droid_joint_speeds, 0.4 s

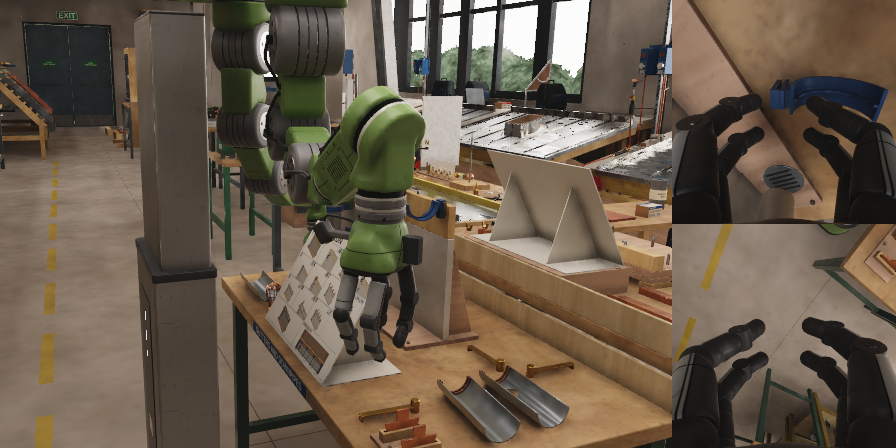R joints 97 -22 83 53 117 152 -15, 30 -591 337, 0 0 -100, 82 57 0, 33, tips 18 -24 146, 18 25 147, -18 24 147, -18 -24 146. L joints 47 0 28 49 161 91 74, 387 476 57, 12 -7 -99, -85 51 -14, 40, tips 18 28 147, 18 -28 147, -18 -28 147, -18 28 147. Torso joints 815. Base. Camera -300 -1245 647, 38 90 -22, 92 -38 2

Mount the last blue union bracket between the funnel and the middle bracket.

[0.00, 0.00, 0.00, 0.00, 0.00, 0.00, 0.00, 0.74, 0.000, 0.000, 0.000, 0.000, 0.000, 0.000, 0.000, 0.000, 0.000, 0.000, 0.000, 0.000, -0.01, 0.06, -0.08, -0.06, 0.04, -0.10, 0.04, 0.68, 0.000, 0.000, 0.000, 0.000, 0.000, 0.000, 0.000, 0.000, 0.000, 0.000, 0.000, 0.000, 0.000, 0.000, 0.000, 0.000]
